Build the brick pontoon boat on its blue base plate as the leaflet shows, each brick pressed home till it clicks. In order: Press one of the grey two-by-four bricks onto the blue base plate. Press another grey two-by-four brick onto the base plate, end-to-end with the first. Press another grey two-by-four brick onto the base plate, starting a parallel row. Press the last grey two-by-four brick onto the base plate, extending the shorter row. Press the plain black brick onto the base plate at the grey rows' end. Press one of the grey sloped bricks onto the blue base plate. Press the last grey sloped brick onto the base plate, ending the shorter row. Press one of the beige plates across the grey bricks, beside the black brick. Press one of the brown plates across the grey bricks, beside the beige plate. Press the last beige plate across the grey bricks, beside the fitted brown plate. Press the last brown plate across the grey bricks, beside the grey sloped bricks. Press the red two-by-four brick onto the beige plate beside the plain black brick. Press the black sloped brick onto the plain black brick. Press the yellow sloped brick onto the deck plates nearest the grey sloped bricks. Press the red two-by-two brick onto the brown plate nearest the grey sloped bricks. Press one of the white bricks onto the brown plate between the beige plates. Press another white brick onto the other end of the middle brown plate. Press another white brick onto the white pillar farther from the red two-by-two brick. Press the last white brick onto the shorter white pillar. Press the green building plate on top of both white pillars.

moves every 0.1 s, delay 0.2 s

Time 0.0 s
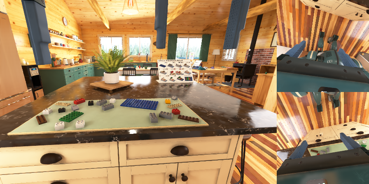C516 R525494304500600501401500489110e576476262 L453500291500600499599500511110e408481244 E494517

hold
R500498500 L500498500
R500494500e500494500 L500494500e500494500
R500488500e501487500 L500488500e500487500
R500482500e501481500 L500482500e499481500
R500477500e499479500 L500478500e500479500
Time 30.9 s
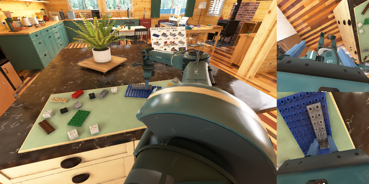C535 R513605419499600501511500599036e551541354 L421493222501600500544500590110e436474159 E436535

R499498500
R499492501
R500484499500501500500
R503480491500508500500
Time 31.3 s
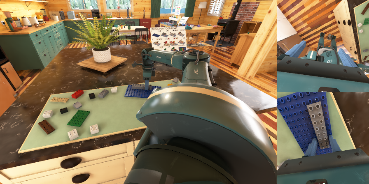C535 R513605419499600500511500599041e551541354 L421493222501600500544500590110e436474159 E436535

R507481482500515500505
R512486469500523500500
R515491458500528500500e538510477
R517494451499531500500e540513472
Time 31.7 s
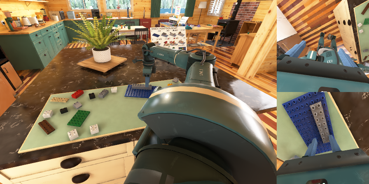C535 R514598415499600500522500598041e556541352 L421493222501600500544500590110e436474159 E436535

R517497448499532500500e538514469
R517500448499532500500
R517502448499532500500
R517502449499531500500
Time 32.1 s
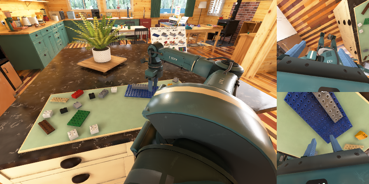C535 R521595396499600500561500579046e573545341 L421493222501600500544500590110e436474159 E436535

R516503452499529501500
R514505459499526501500e521508467
R511506468499521500500e516507473
R507508480499513500500e508507483
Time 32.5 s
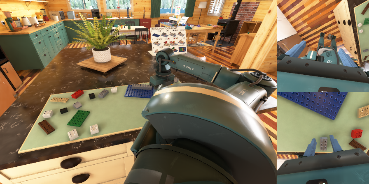C535 R527596377499600500587501549046e586548326 L421493222501600500544500590110e436474159 E436535

R503509490499506500500e504504491
R501507496e501501497
Re500499500
hold
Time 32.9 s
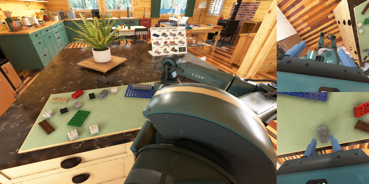C535 R532599365498600500597502524046e590551317 L421493222501600500544500590110e436474159 E436535

R500500501
hold
hold
R500500500500501500500
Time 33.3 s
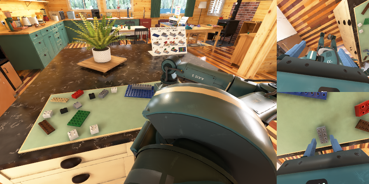C535 R532600365498600499597502524046e590551317 L421493222501600500544500590110e436474159 E436535

hold
R500500500500500500500
R500501500
R500506500
R500511500
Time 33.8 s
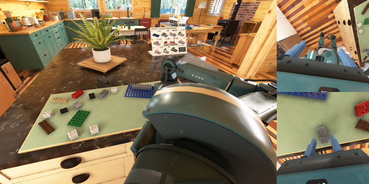C535 R532600365498600499597502523046e590551317 L421493222501600500544500590110e436474159 E436535

R500513500
R500512500
R500510500
R500507500500500500460
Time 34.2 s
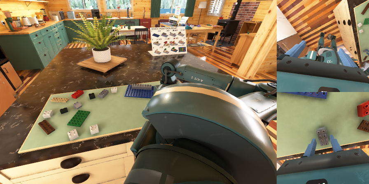C535 R532603365499600499597502523046e591551317 L421493222501600500544500590110e436474159 E436535

R500505500500500500460
R500503500500500500460
hold
hold
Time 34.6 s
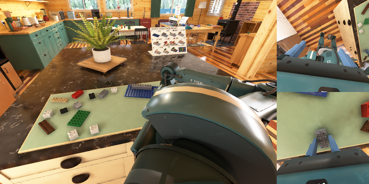C535 R532607365499600499597502523032e591551317 L421493222501600500544500590110e436474159 E436535

hold
R498493502500496500500e499502502
R494485506500490500500e496501508
R484481516500482500500e489498521
R476483527500475500500
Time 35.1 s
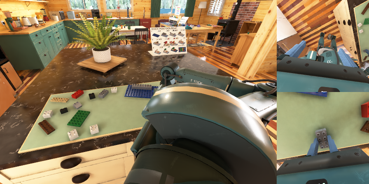C535 R531606365499600499597501525031e590551317 L421493222501600500544500590110e436474159 E436535

R468489535500470500500
R464494540500467500500
R463497541500466500500e463491541
R463499541501466500500e461491537
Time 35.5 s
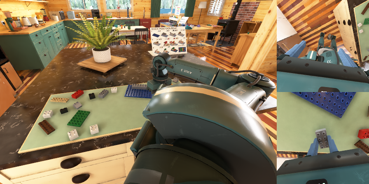C535 R522599375499600499582502556031e583548330 L421493222501600500544500590110e436474159 E436535

R463501540501467501500e460491532
R465503538501468501500
R470503534501472501500
R477506527501478500500
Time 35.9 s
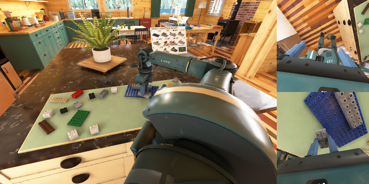C535 R508598391499600499550501586031e566544347 L421493222501600500544500590110e436474159 E436535

R486508517501486500500
R493509508501492500500
R499506503
R500503501
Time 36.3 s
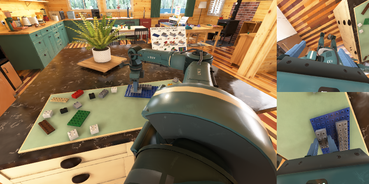C535 R496600404499600499514501599031e552540354 L421493222501600500544500590110e437474159 E436535

hold
hold
hold
hold
hold
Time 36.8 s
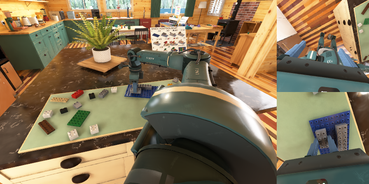C535 R495602405499600500511500599031e551540354 L421493222501600500544500590110e436474159 E436535

R500502500
R500504500
R501505500
R501505500
R499503501
hold
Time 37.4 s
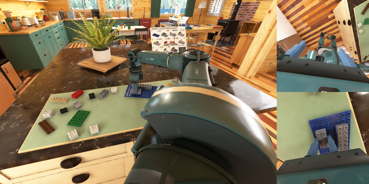C535 R495603405499600500511500599031e551540354 L421493222501600500544500590110e436474159 E436535

R499502500
R501502498
R501505499
R500509500
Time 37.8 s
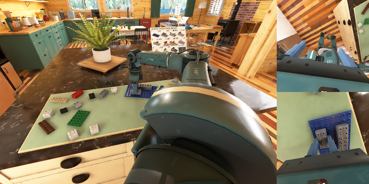C535 R495604405499600500511500599031e551540355 L421493222501600500544500590110e436474159 E436535

R500513500499500500500
R500516500
hold
hold
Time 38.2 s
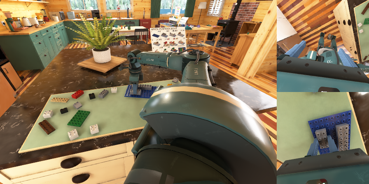C534 R495604406499600501511499599031e551541355 L421493222501600500544500590110e436474159 E436535

R501512500
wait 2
R501507500
R501502500499500499510
R501501500
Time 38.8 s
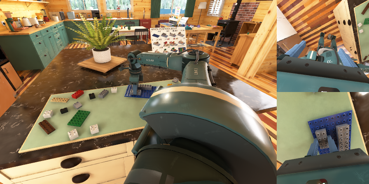C534 R495605406498600501511500599031e551541355 L421493222501600500544500590110e436474159 E436535

hold
hold
R499499500
R499494500
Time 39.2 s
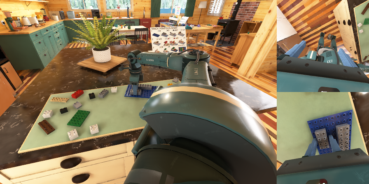C535 R495605405499600500511500599041e551541355 L421493222501600500544500590110e436474159 E436535

R500488500
R500484500
R500483500
R500486500
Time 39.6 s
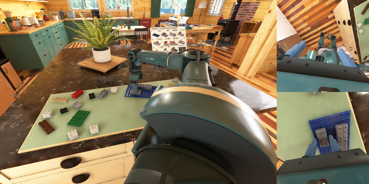C535 R495602405499600500511500599041e551540354 L421493222501600500544500590110e436474159 E436535

R500490501
R500495500
R500498500
hold
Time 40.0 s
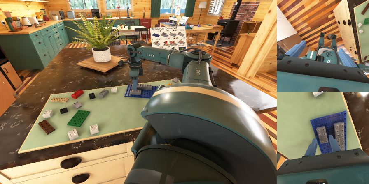C535 R495596405499600500511500599041e551540354 L421493222501600500544500590110e436474159 E436535

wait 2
B502496500
B506488501
B510480501
B514474501
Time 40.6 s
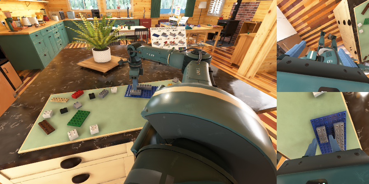C535 R495596405499600500511500599041e551540355 L421493222501600500544500590110e436474159 E436535

B516470501
B517468502
B516469502
B515472502
